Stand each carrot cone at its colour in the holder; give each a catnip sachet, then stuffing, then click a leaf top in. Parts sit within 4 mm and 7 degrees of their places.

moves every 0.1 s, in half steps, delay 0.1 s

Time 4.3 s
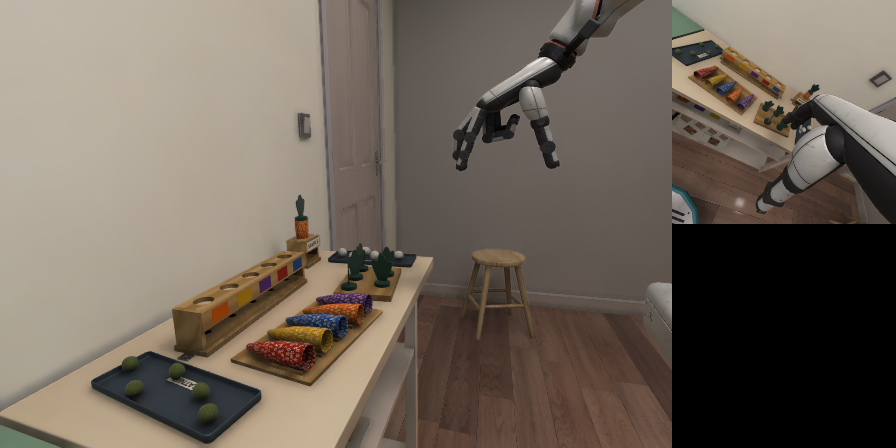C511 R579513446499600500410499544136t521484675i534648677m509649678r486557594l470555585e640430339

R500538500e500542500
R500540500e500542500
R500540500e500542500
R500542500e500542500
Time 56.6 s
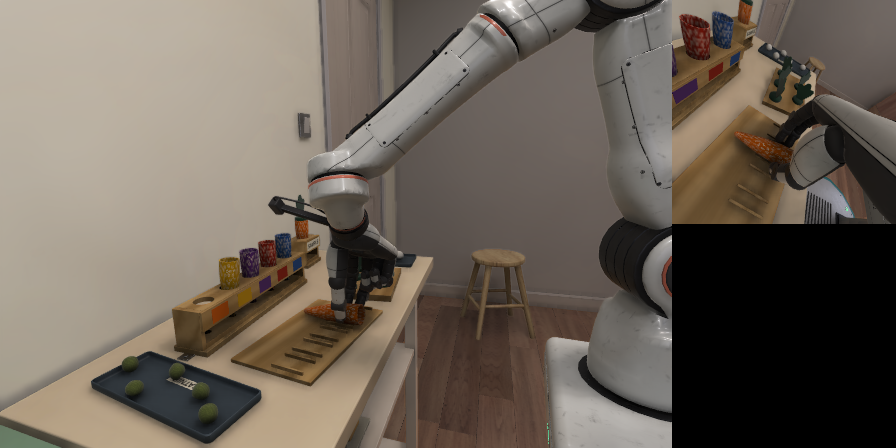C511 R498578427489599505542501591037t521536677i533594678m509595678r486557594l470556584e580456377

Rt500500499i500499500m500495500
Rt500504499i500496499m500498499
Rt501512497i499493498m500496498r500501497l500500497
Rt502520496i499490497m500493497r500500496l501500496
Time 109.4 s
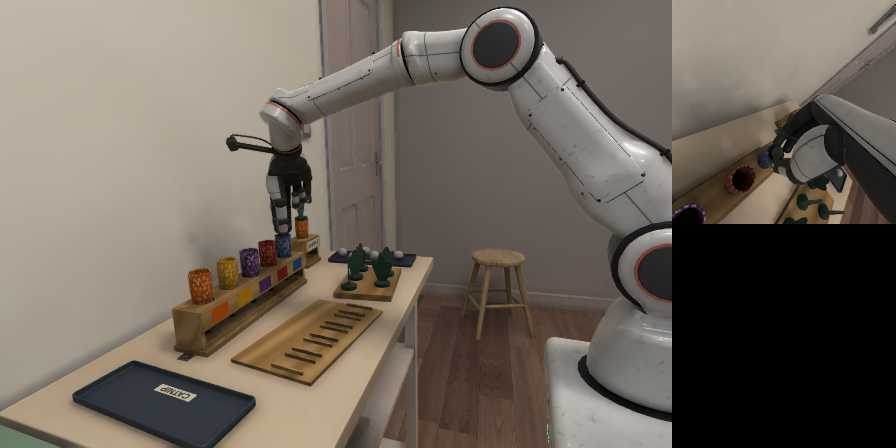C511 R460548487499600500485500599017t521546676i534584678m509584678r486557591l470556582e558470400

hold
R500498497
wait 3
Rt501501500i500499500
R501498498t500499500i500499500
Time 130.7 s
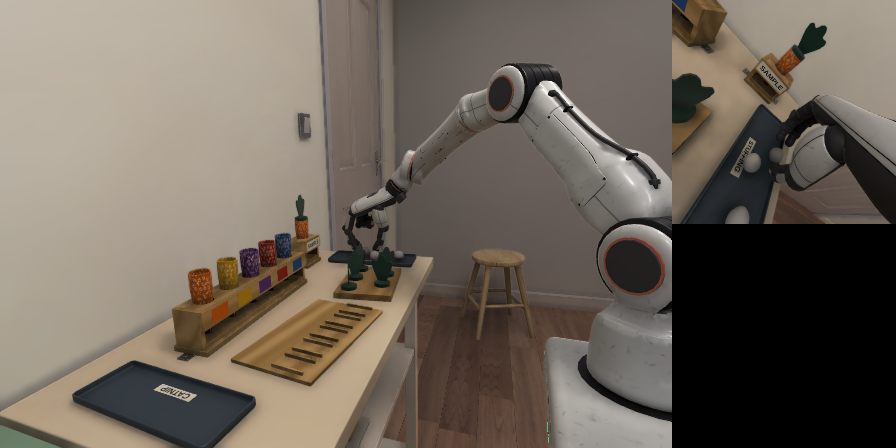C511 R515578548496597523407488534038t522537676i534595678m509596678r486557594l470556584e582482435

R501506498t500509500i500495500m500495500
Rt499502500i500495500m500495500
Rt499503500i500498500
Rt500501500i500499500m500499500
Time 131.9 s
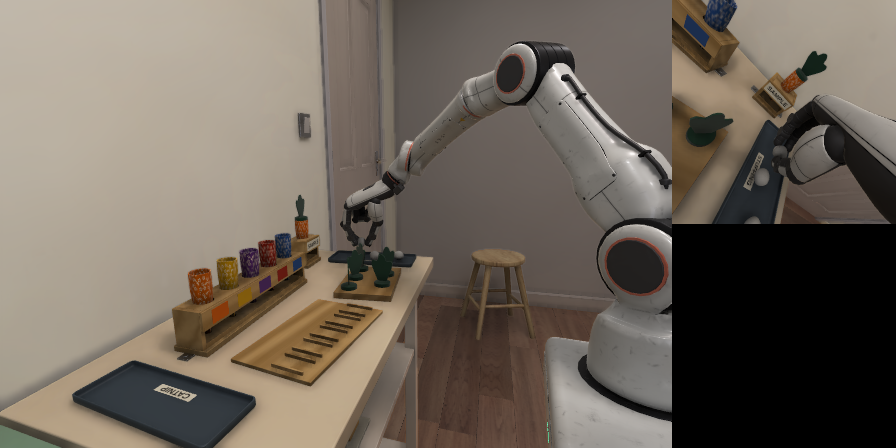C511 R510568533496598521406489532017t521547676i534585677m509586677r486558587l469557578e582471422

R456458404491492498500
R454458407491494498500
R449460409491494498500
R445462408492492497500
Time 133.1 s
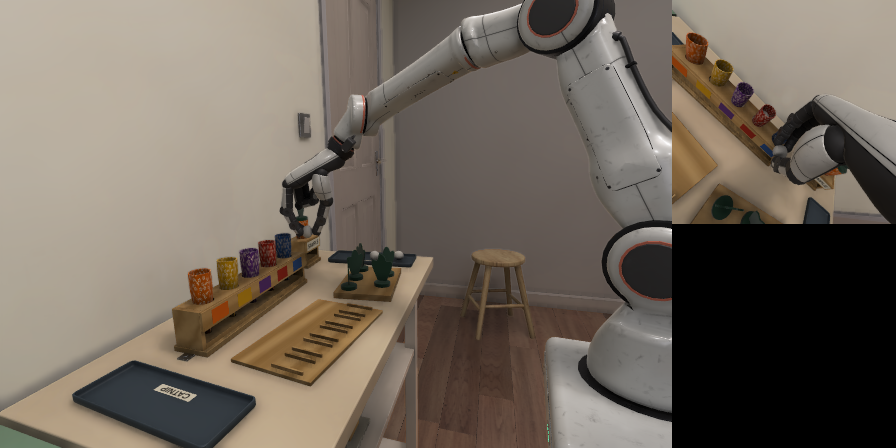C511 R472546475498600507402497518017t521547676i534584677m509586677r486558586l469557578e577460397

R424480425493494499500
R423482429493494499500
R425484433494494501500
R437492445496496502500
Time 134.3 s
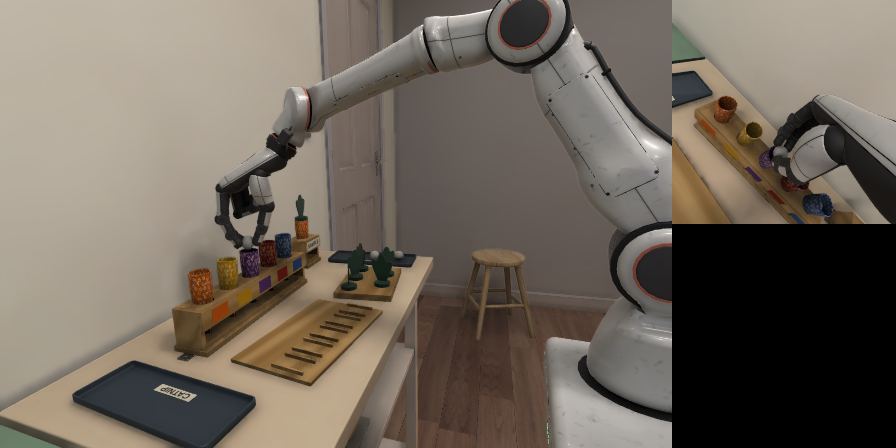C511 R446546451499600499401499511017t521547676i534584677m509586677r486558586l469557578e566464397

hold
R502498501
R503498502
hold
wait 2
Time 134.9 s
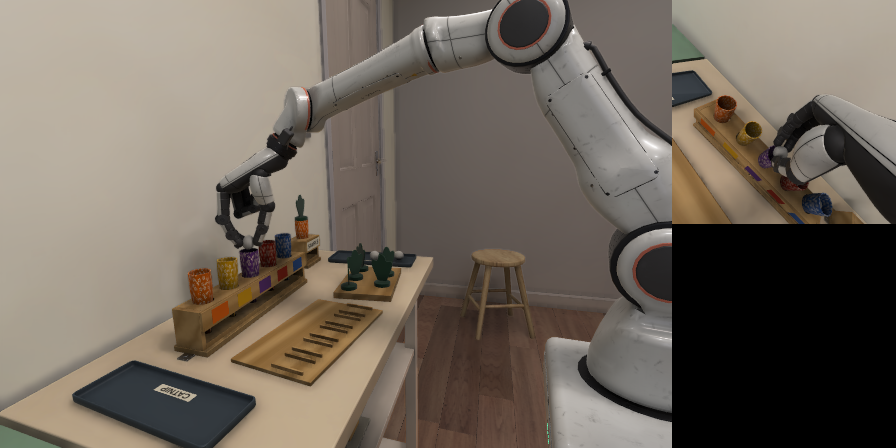C511 R447546451499600499401499511017t521547676i534584677m509586677r486558586l469557578e566465397

Rt500499500i500501500m500501500l501500500
Rt500492501i500509501m500509501r500500503l501500502
Rt500483501i500519501m500518501l500500502
Rt500482500i500519500m500518500l500499502
Rr499500503l500500502
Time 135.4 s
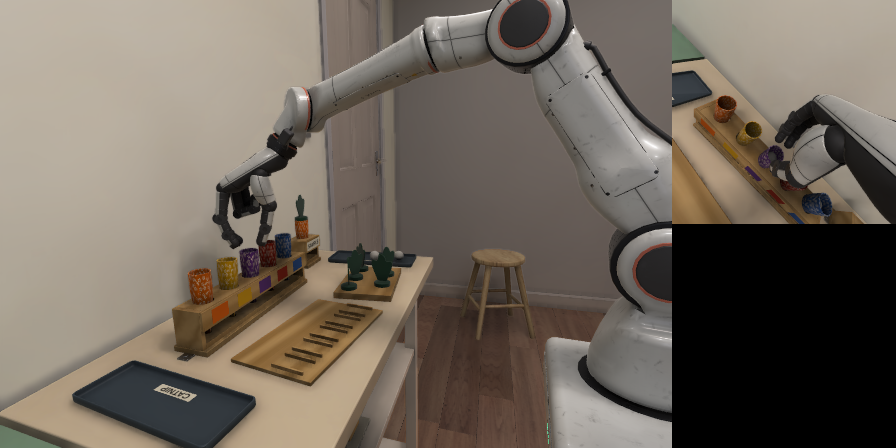C511 R447546451499600499401499511049t521532677i534602678m509602678r486558589l469557580e566465397

Ri500505500l500500502
Rr500500503l500500502
Rr500500503l500500502
Rr500499502l501499502
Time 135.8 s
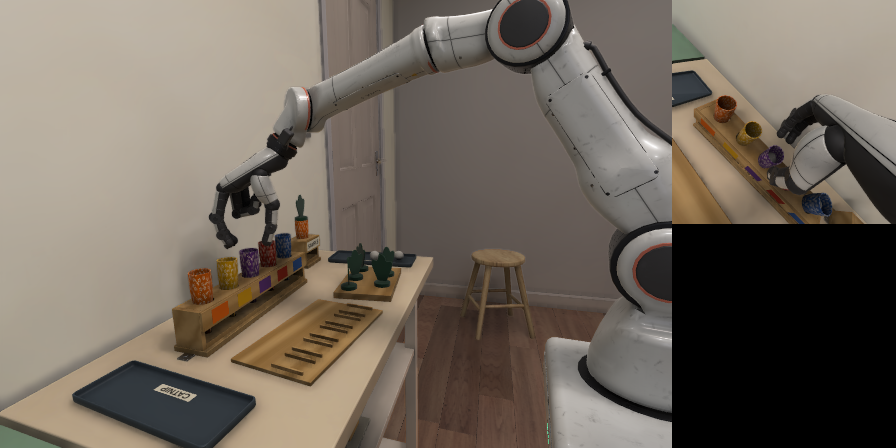C511 R447546451499600499401499511059t521526676i534607678m509606678r486558593l469557583e566465397

hold
R503494500l501499501
R503490500
R508484503
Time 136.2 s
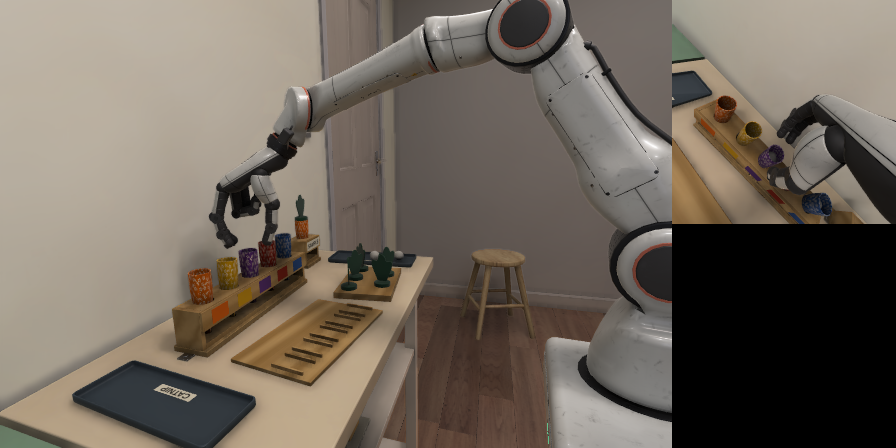C511 R447545451499600499401499511059t521526676i534607678m509606678r486557594l470555584e566464397

R519480512
R540484527
R565496544
R579506555
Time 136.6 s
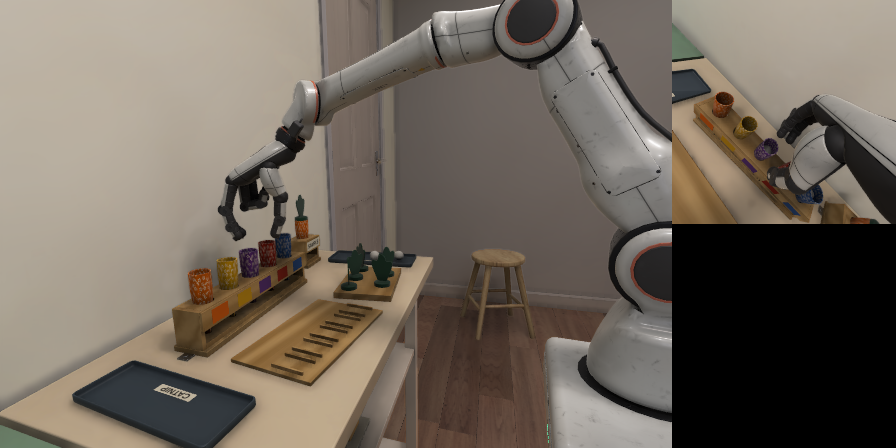C511 R455543457499600500401499511059t521526676i534607678m509606678r486557594l470555585e571463397

R584510561
R583512563
R582514564
R579514565
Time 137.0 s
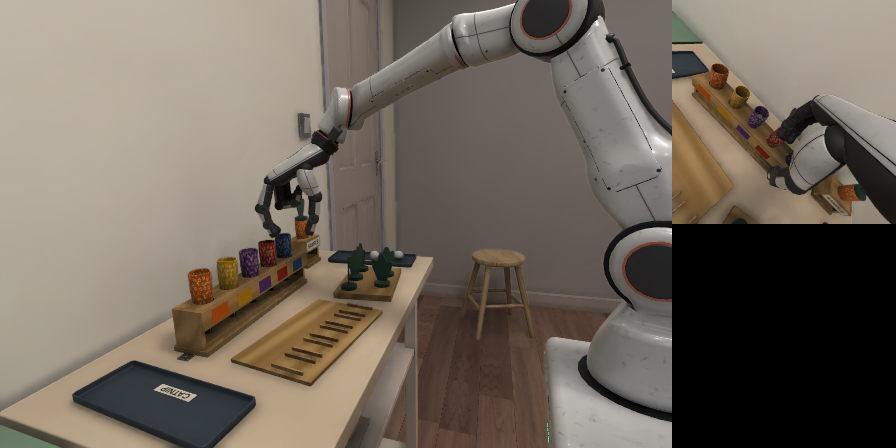C511 R472546471498600500401498511059t521526676i534607678m509606678r486557594l470555585e577461399

R579516568
R577518571
R573520573
R571524574
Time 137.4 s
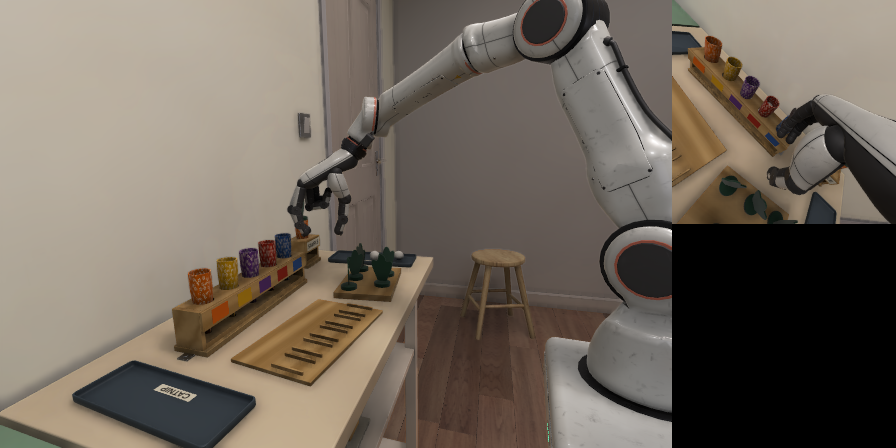C511 R488550487498600500401498511059t521526676i534607678m509606678r486557594l470555585e580462405

R567526573
R564526574
R563526578
R558530579
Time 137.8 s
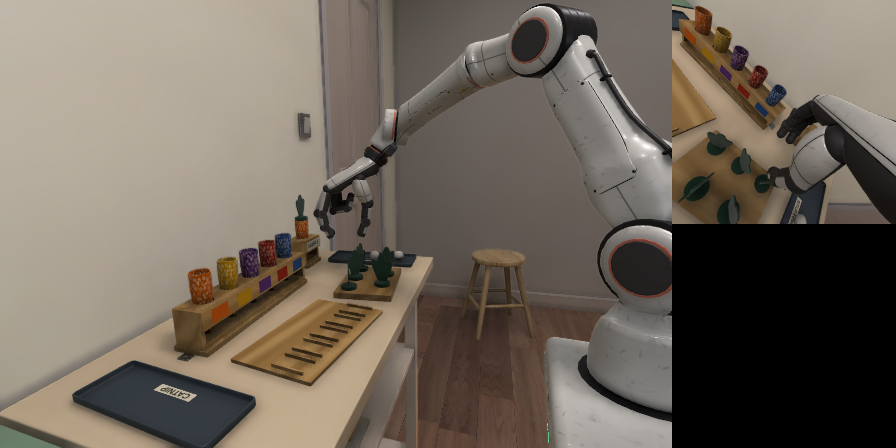C511 R502556503499600499401499511059t521526676i534607678m509606678r486557594l470555585e582467415

R556532580
R554534581
R551534584
R546534577
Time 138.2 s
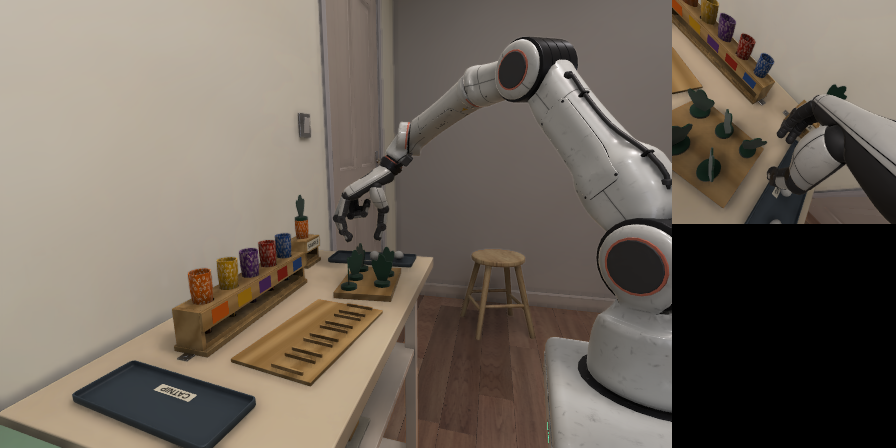C511 R514563521499600499401499511059t521526676i534607678m509606678r486557594l470555585e583476428

R539532569
R529526556
R519518540
R511508524
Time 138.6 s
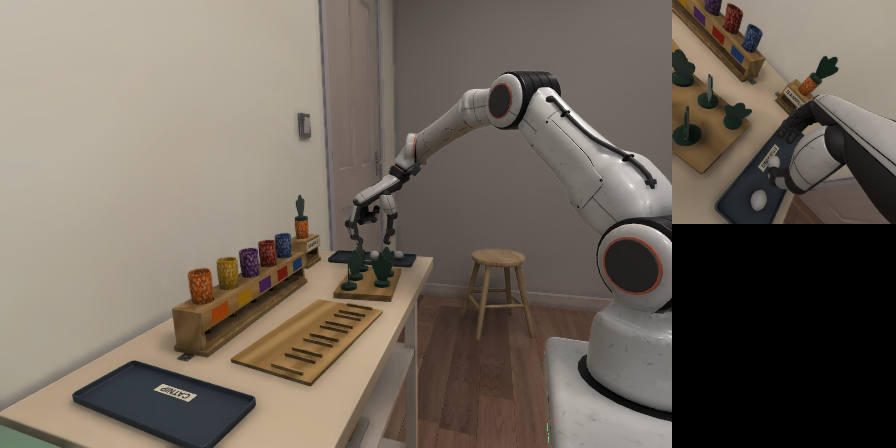C511 R521570534499600499401499511059t521526676i534607678m509606678r486557594l470555585e584486439

hold
R501498498
hold
hold
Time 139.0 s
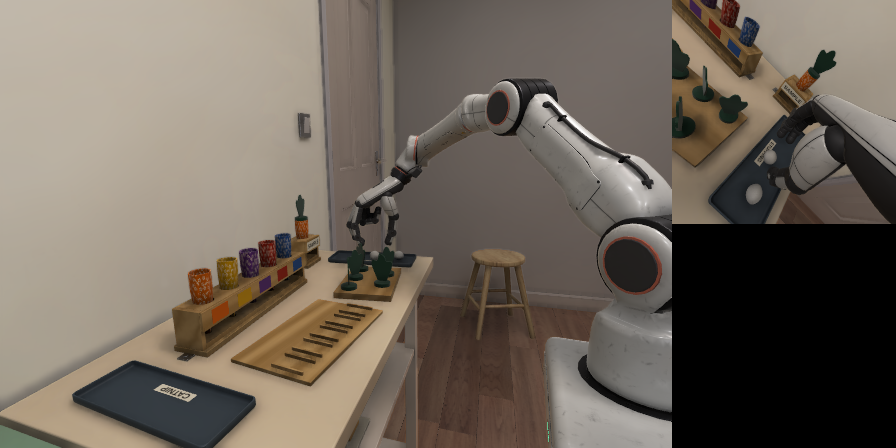C511 R521570536499600500401499511059t521526676i534607678m509606678r486557594l470555585e584487440

hold
hold
R499496494
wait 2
R501496498
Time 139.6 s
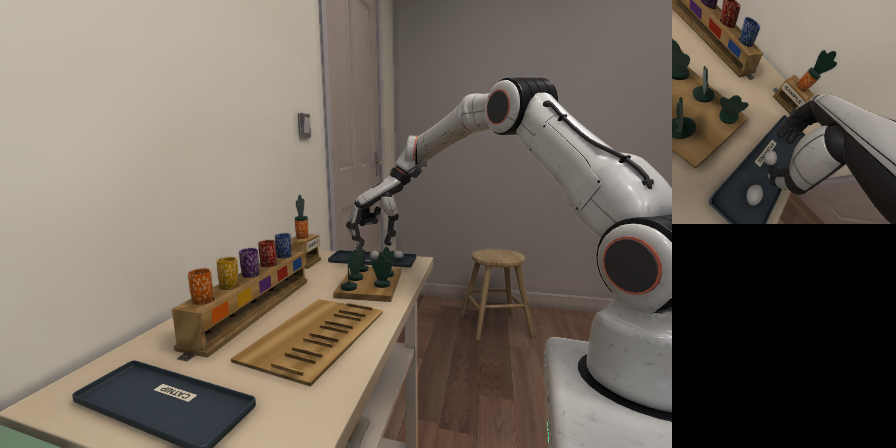C511 R521570535499600500401499511059t521526676i534607678m509606678r486557594l470555585e584486439

hold
R502500497t500502500i500497500m500497500
R502522497501500498500t500508500i500491500m500492500
R502542497t500512500i500487500m500488500
R500544497t500511500i500487500m500488500
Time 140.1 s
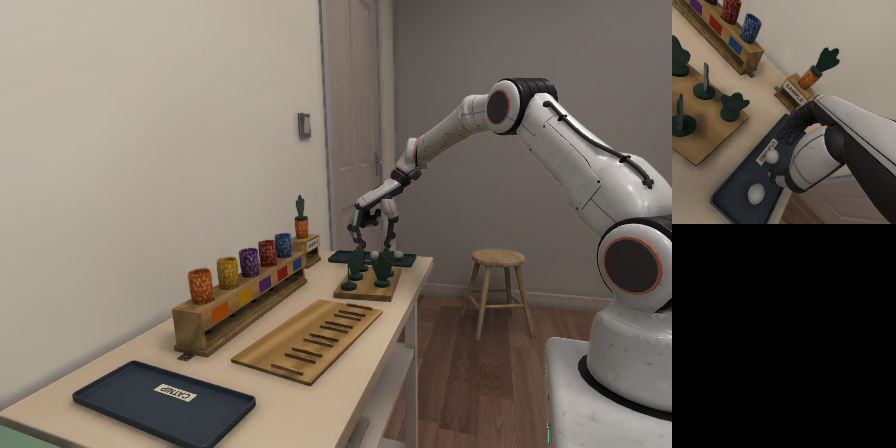C511 R521575535500600500401500511043t521533676i534598678m509599678r486557594l470555585e583487440

R501532498t500510500i500487500m500488500
R501516498t500509500i500494500m500495500
R501506498t500508500i500495500m500495500
Rt500503500m500497500
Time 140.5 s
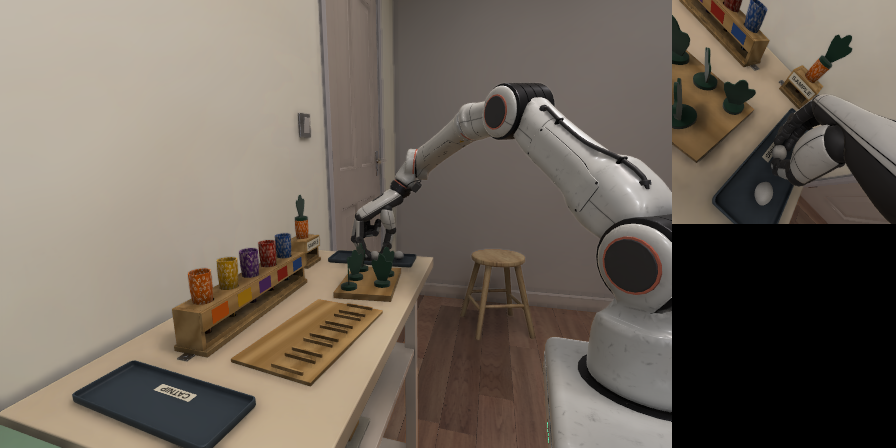C511 R521580535500600500401500511021t522545677i534587678m509588678r486557594l470555585e583488441

Rt500499500m500499500
Rt500503499i499496499m500497499r500501498l500500498
R501494496r500500496l501500496
R499478494r500500496
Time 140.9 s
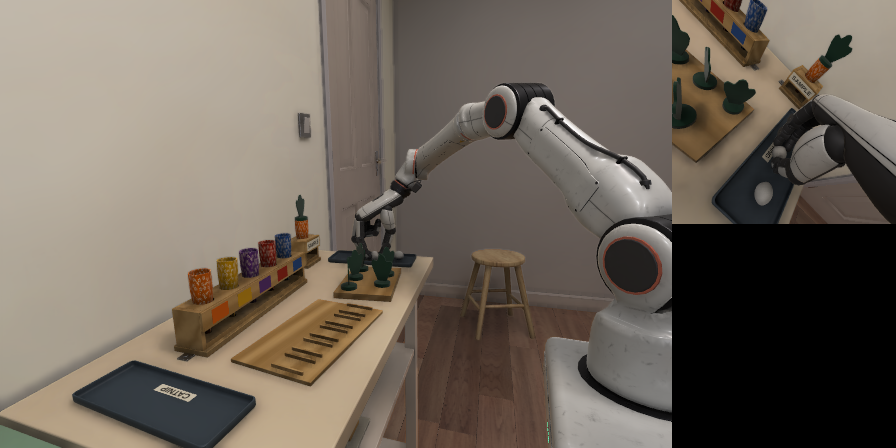C511 R521580535500600500401500511017t522546676i533584678m509586678r486557592l470556583e583488441

R494460488r500500496l501501497
R482446465500498500500r500501497l500501498
R467440441500496500500r500501497l500501498
R456438427500496500500r500501498
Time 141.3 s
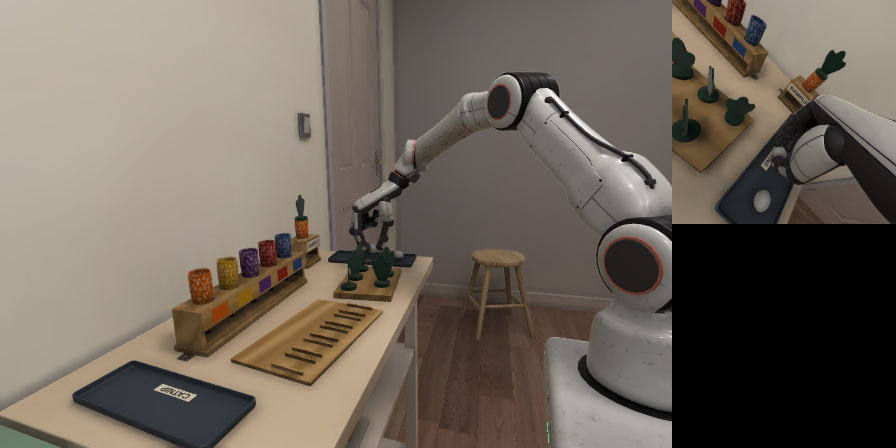C511 R517570529499600500401499510016t521546676i533583678m509585678r486558587l470557579e583481435

R451438420500494500500
R448442418498494499500
R448444418498494499500
R444448415498494499500
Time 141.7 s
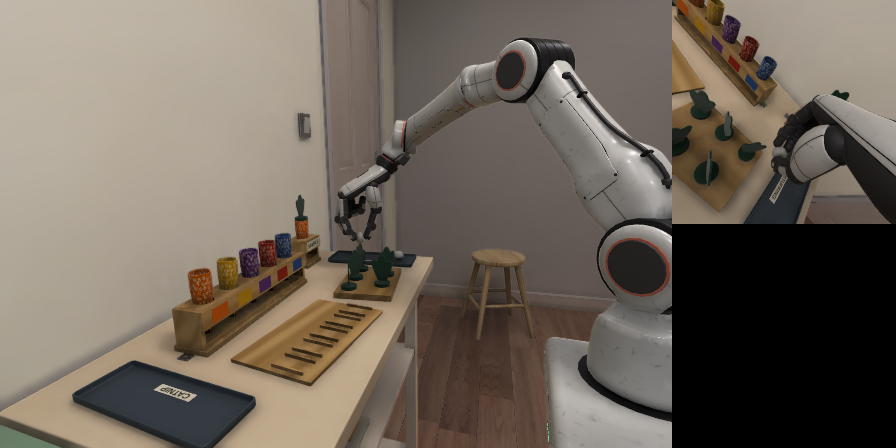C511 R506558512500600501400500506016t522546676i533583678m509585678r486558587l470557578e581471422

R445452418499494502500
R442456419499494502500
R440458417497494500500
R439462416497492500500
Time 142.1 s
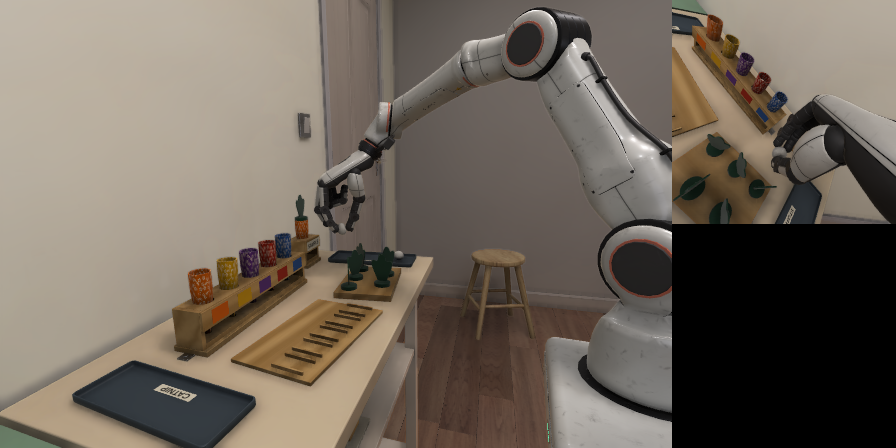C511 R493548494500600501400500502016t522547676i533583678m509585678r486558587l470557578e579465411

R436466416
R433470417500494500500
R433474417500492500500
R432478418499492502500
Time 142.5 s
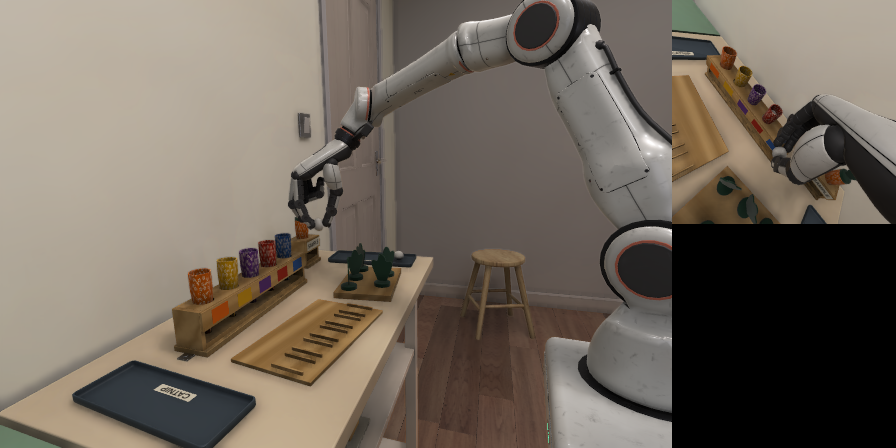C511 R479542476501600501400501497016t522547676i533583678m509585678r486558587l470557578e577462403

R431482420499494502500
R426486419499494502500
R426490419499494502500
R427494422499494502500
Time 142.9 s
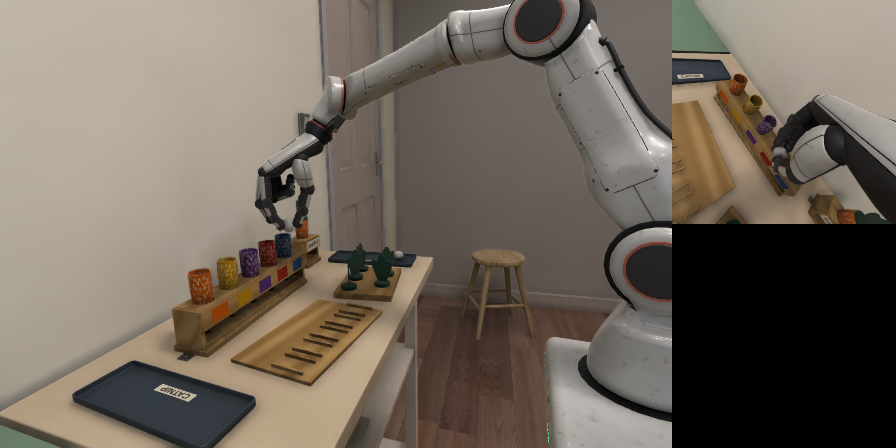C511 R463539458501600500400501492016t522547676i533583678m509585678r486558587l470557578e573462399

R424498422500494503500
R424504425500494503500
R429508429499494502500
R439512439
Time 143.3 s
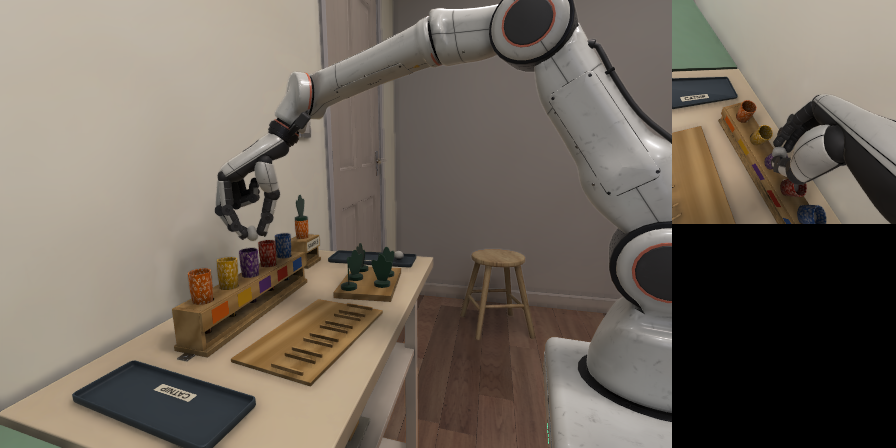C511 R446540442501600500401501487016t522547676i533583678m509585678r486558587l470557578e565465396

R452518454500496503500
R473524473
R490528490
R501520498
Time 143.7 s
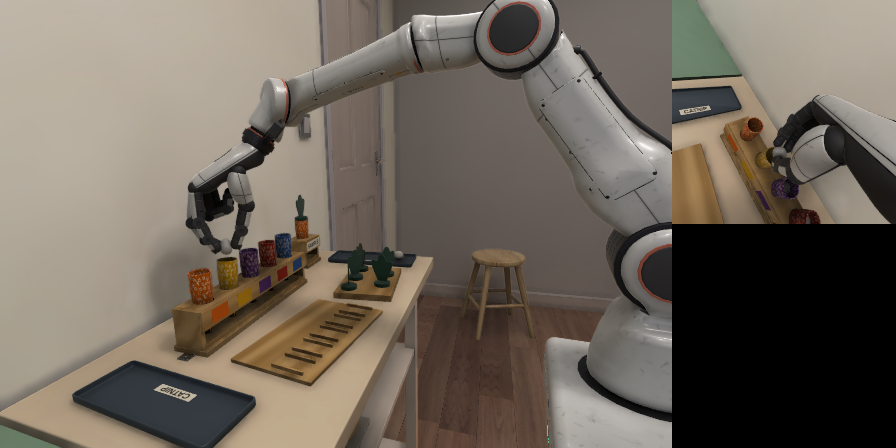C511 R439545435501600500401501486016t522547676i533583678m509585678r486558587l470557578e561467396

R503506502
R503498502499500502500
hold
hold
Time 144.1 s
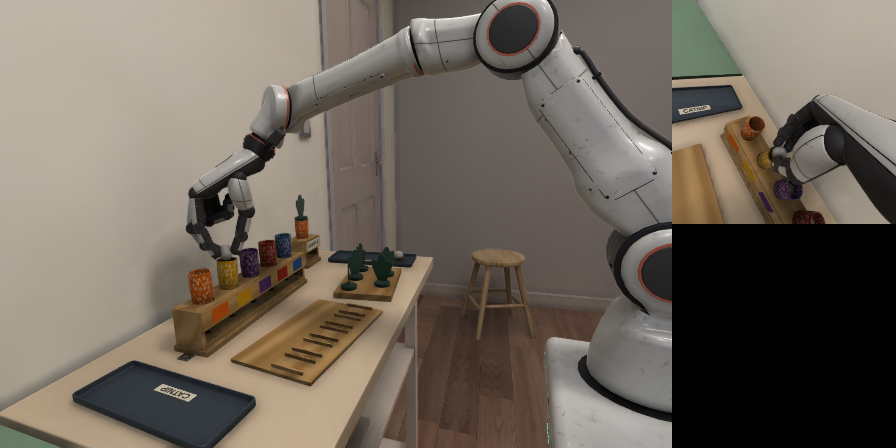C511 R439546435500600500401500486016t522547676i533583678m509585678r486558587l470557578e561467396

Rt500497500i500504500m500505500r500500501l501500501
Rt500487501i501515501m500514501r500500503l501499503
Rt500481500i500521500m500519500r500499507l501498504
Rt500484500i500518500m500516500l500498504
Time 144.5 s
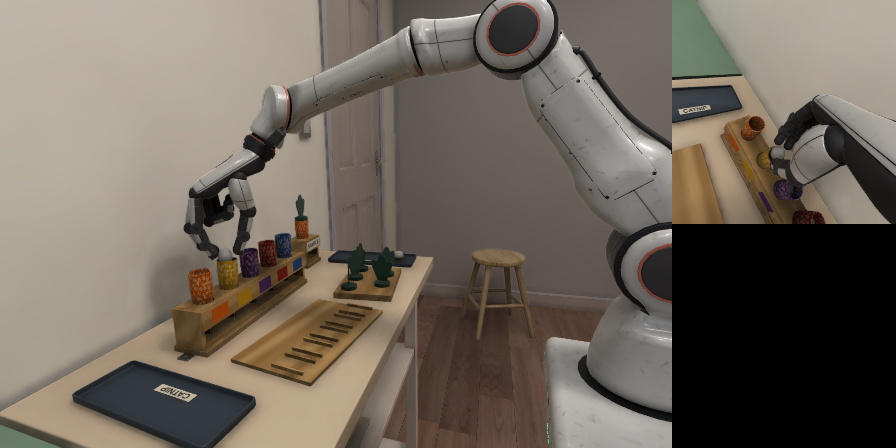C511 R439547435500600500401500486041t521535677i534597679m509598678r486557590l470556581e561467396

Rl500500503
hold
hold
hold
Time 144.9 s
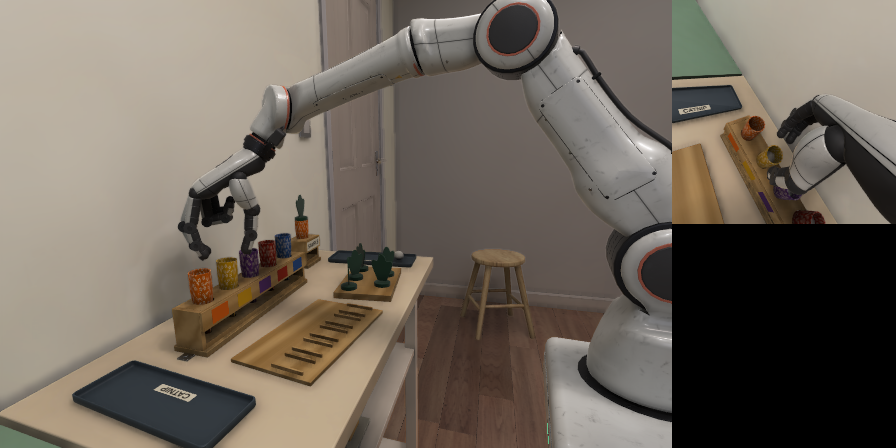C511 R439547435500600500401500486059t521526676i534607678m509607678r486557594l470555584e561467396

hold
hold
hold
R503496500
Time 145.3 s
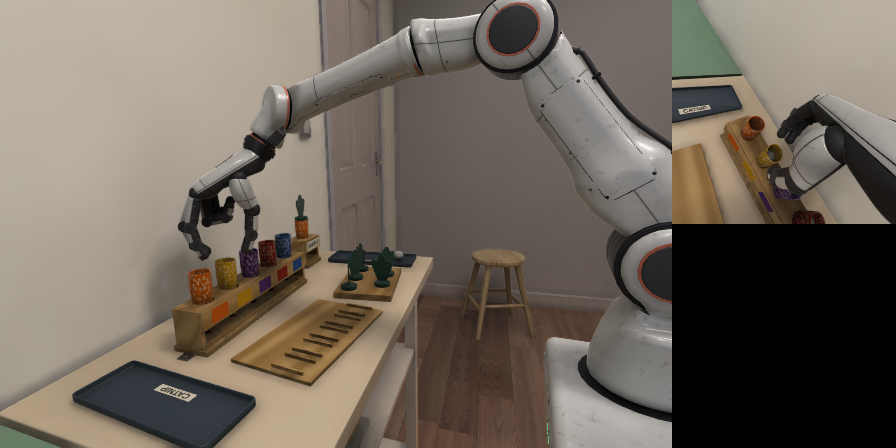C511 R439547435500600500401500486059t521526676i534607678m509607678r486557594l470555584e561467396

R503492500
R504486501
R514478508
R528472520
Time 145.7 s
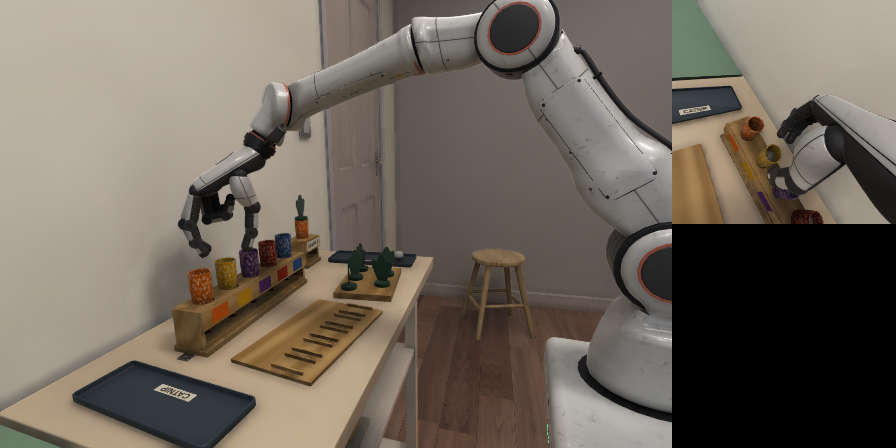C511 R440544436500600500401500486059t521526676i534607678m509607678r486557594l470555584e562466396

R551474538
R572482554
R582486564
R585490567
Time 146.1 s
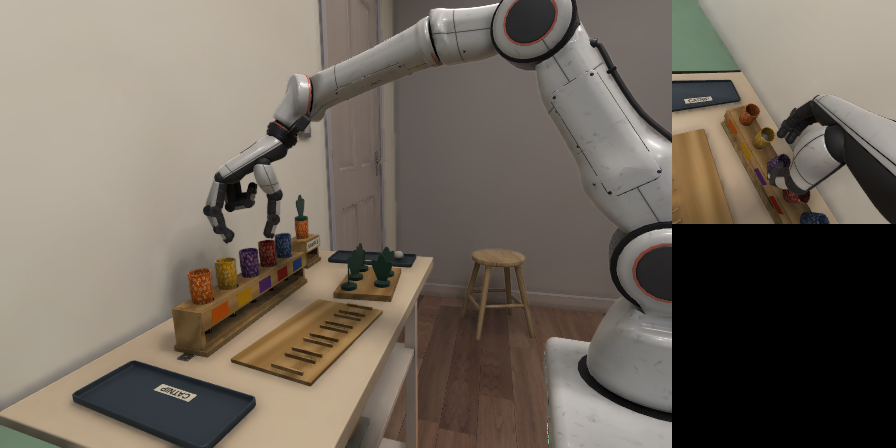C511 R453540446499600500401499486059t521526676i534607678m509607678r486557594l470555584e570463396

R586492568
R587496571
R584500571
R584504571
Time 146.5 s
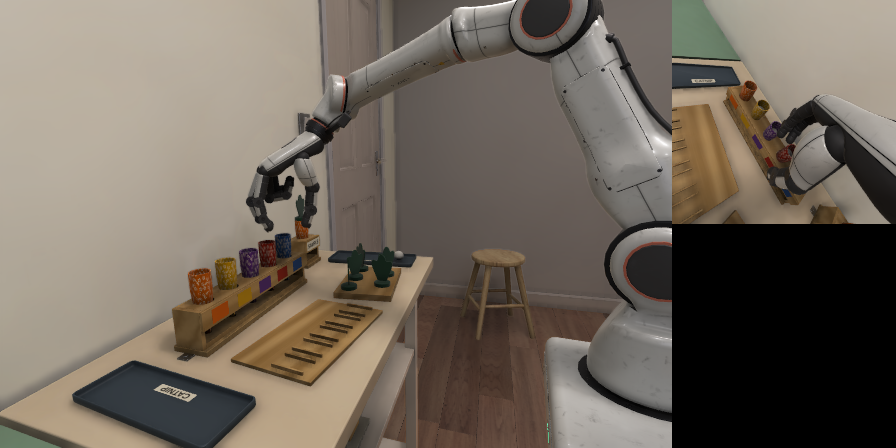C511 R471539462499600500401499486059t521526676i534607678m509607678r486557594l470555584e577461399

R582506570
R583510573
R580514573
R579518575
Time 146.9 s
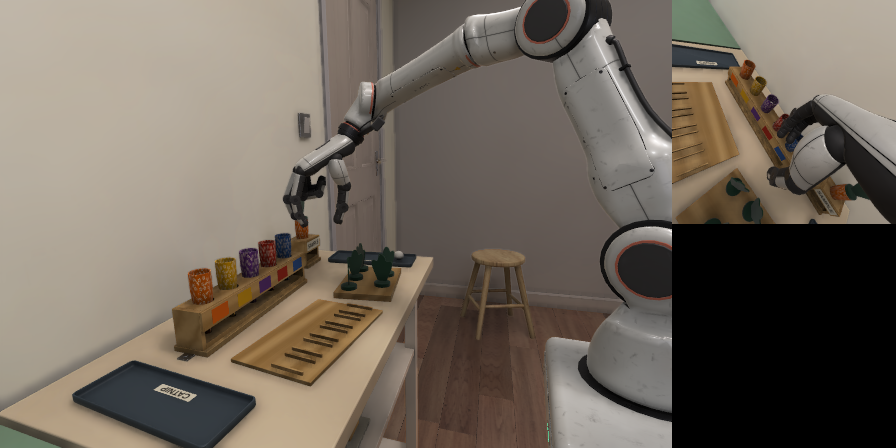C511 R489541478499600500401499486059t521526676i534607678m509607678r486557594l470555584e581462404

R577522574
R575524572
R574526574
R573530573
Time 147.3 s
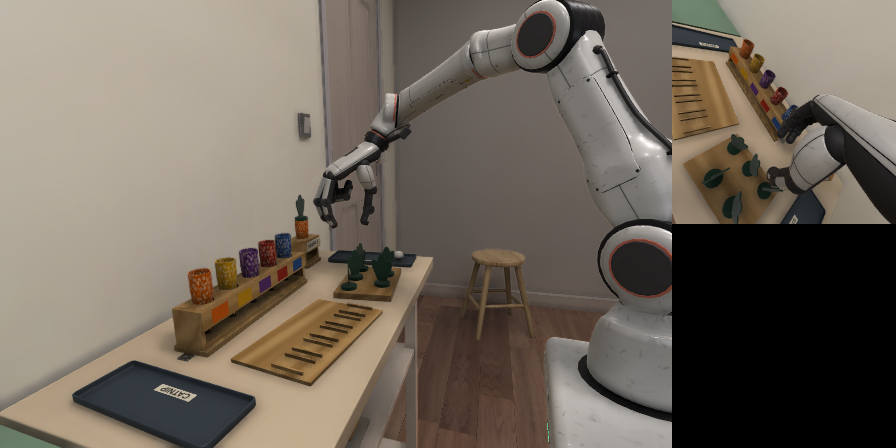C511 R505547494499600500401499486059t521526676i534607678m509607678r486557594l470555584e583465413

R571534571
R570538573
R567540573
R565542572
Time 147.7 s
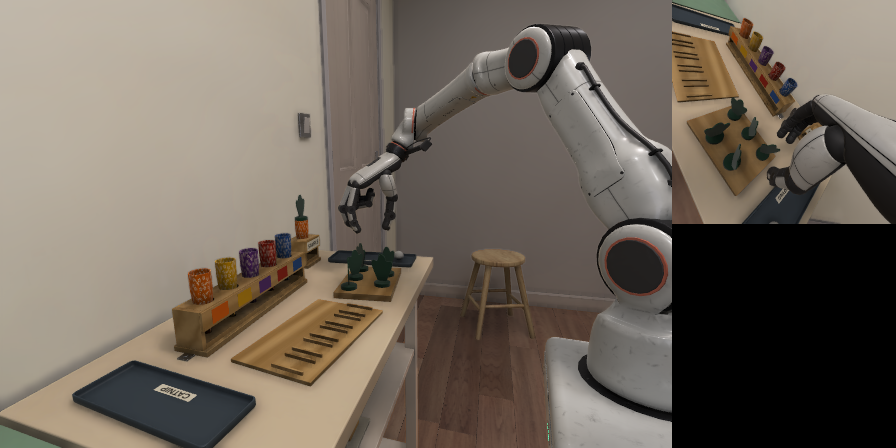C511 R520555510499600500401499485059t521526676i534607678m509607678r486557594l470555584e585472424

R564544571500500500500
R562546570
R558546566
R545540556
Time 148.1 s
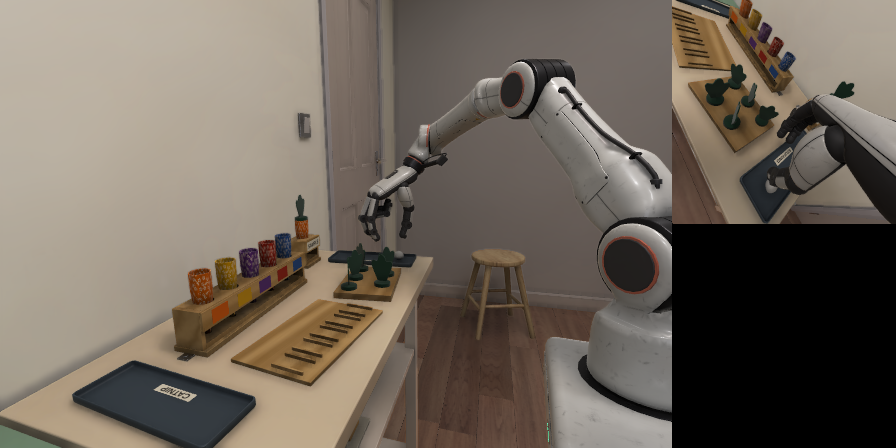C511 R533565526499600499401499485059t521526676i534607678m509607678r486557594l470555584e588482437

R533530542
R523520526
R511508511
hold
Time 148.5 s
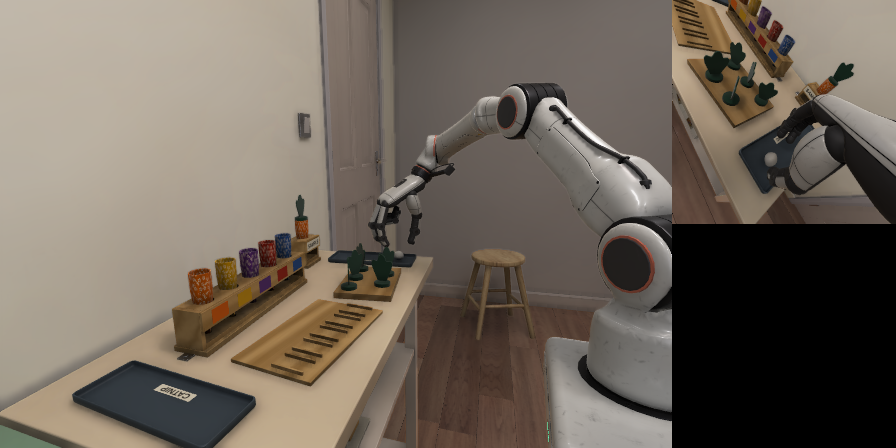C511 R539571533499600499401499485059t521526676i534607678m509607678r486557594l470555584e590489443

hold
hold
R501520496t500504500i500497500m500497500
R501540496501500498500t500509500i500491500m500492500
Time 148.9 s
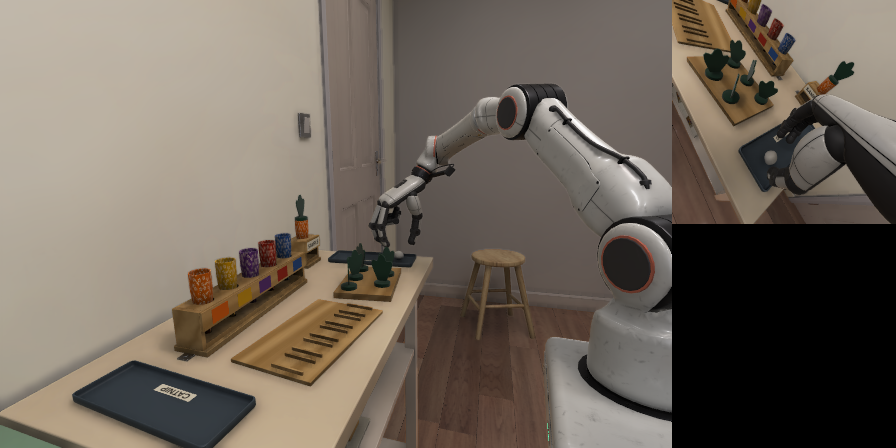C511 R539572533499600500401499486058t521527676i534606678m509606678r486557594l470555584e590489443

R501544496t500512500i500488500m500488500
R500532497t500511500i500487500m500488500
R501518498t500510500i500487500m500488500
Rt500509500i500494500m500495500
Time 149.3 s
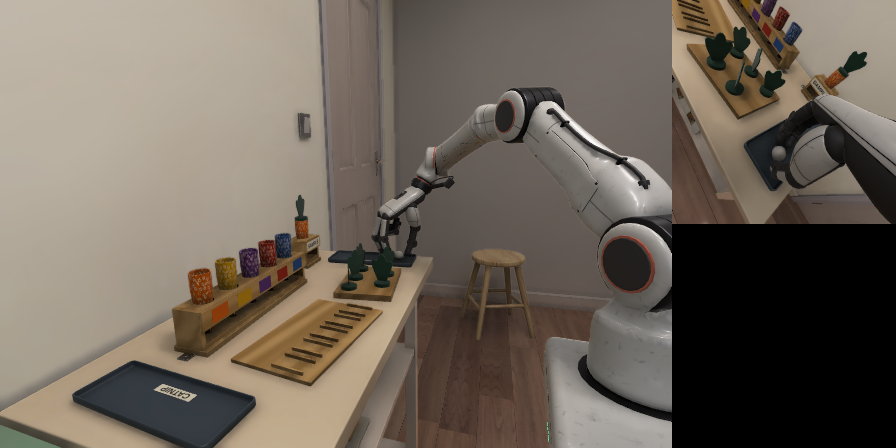C511 R539580533500600500401500485029t522541677i534590678m509591678r486557594l470555584e590490444

Rt500503500i500495500m500495500
Rt500503500m500496500
Rt500501499i500497499m500498499
R500496497t500504499i500497499m500498499r500501497l500501497
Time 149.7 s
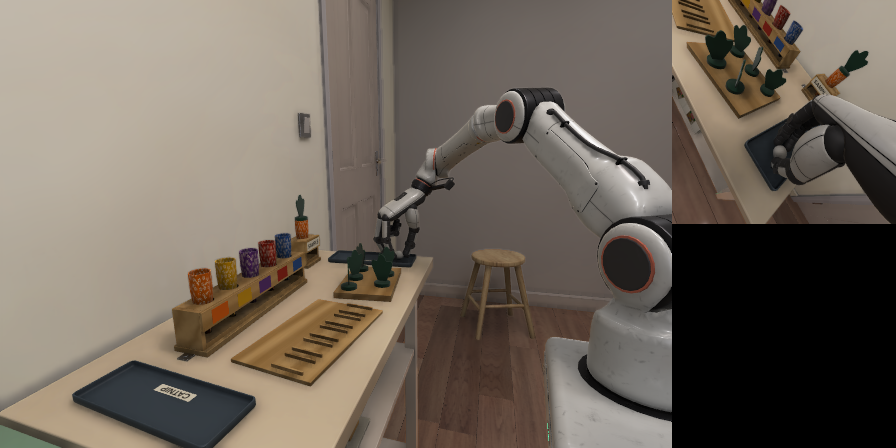C511 R539580533500600500401500486019t522545677i534585678m509587678r486557594l470555584e590490444

R498480496i500497499m500498499r500500496l501500496
R494460488r500500496l501501496
R479448465500498500500r500500496l500501497
R459446442500496500500
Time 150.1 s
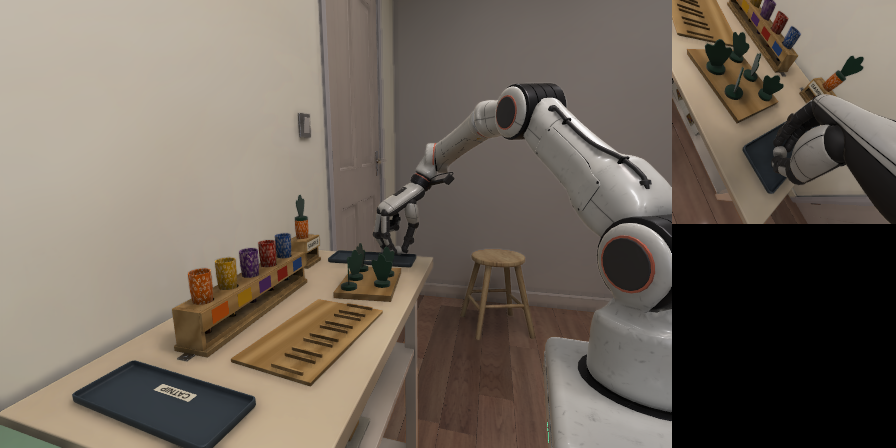C511 R537574530500600500401500485017t522546676i534583678m509586677r486557589l470557580e589486441

R446444427500496500500r499501497
R441446420500496500500l501500499
R440450417500494500500
R441452420
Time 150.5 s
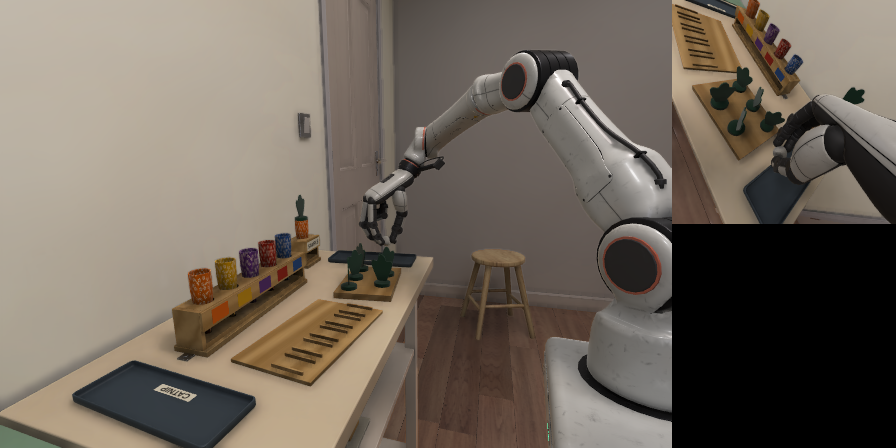C511 R524562513500600501402500482016t522546676i534583678m509586677r486558586l470557578e586474428

R438452418497496500500
R436454419497494500500
R433458417499494502500
R434462420499494502500
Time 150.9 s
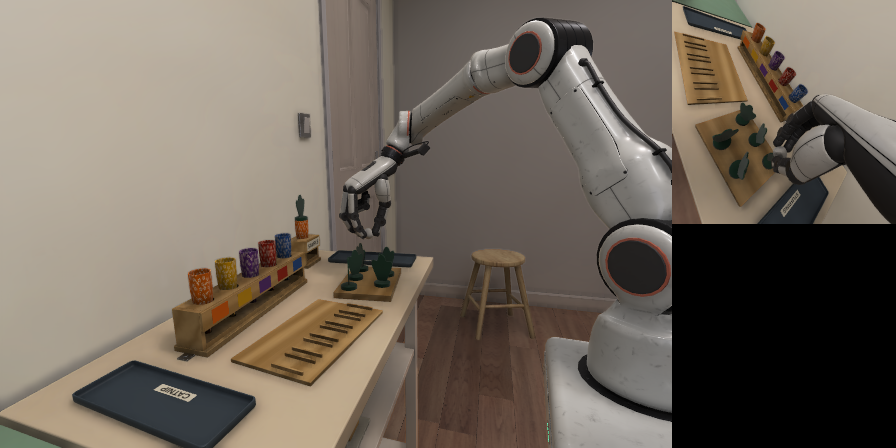C511 R510553496500600501402500478016t522547676i534583678m509586677r486558586l470557578e583466415

R434464420499494502500
R432466418499494502500
R429468419499496502500
R428472417499496502500
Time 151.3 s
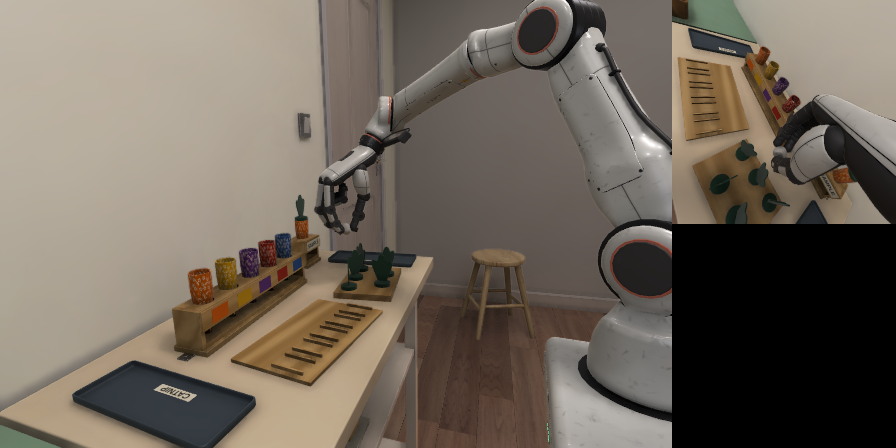C511 R495546478500600501403500474016t522547676i534583678m509585677r486558586l470557578e581462406

R428474420499494502500
R427476422499494502500
R425482421499494502500
R425484421499494502500
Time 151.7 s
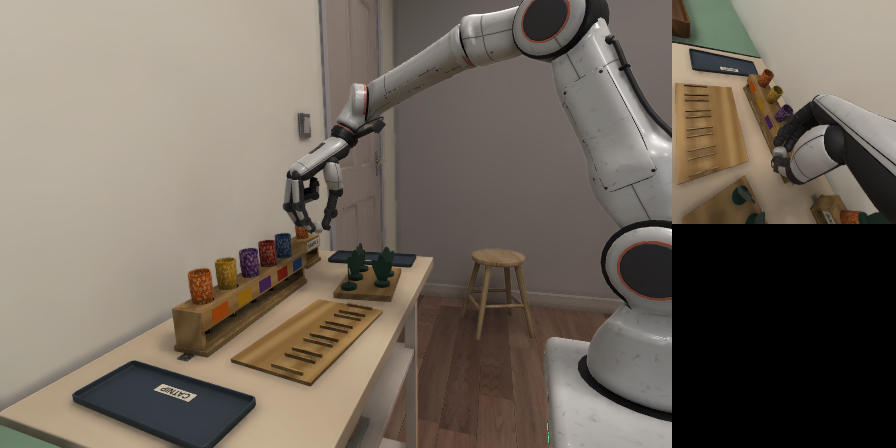C511 R479541461500600500405500470016t522547676i534583678m509585677r486558586l470557578e578461400

R424486422499496502500
R421488422500496503500
R423494424500494503500
R421496422500494503500
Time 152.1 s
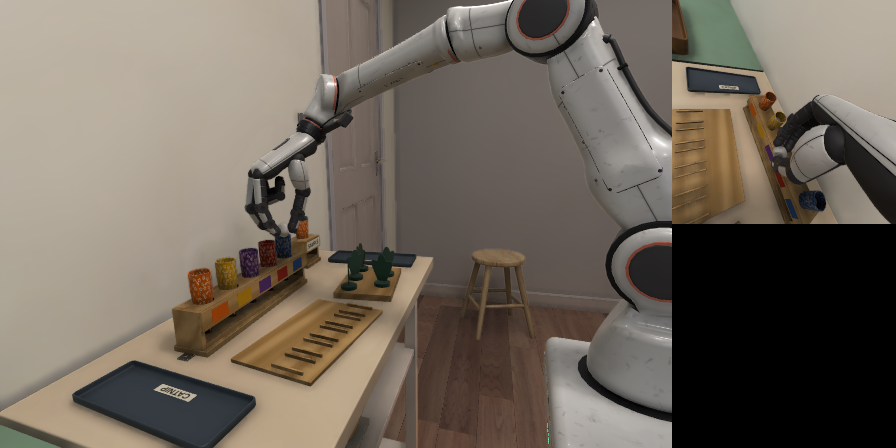C511 R461539444500600500406500466016t522547676i534583678m509585677r486558586l470557578e572462397

R420500424499496502500
R419500426499496502500
R420506427500494503500
R423508429
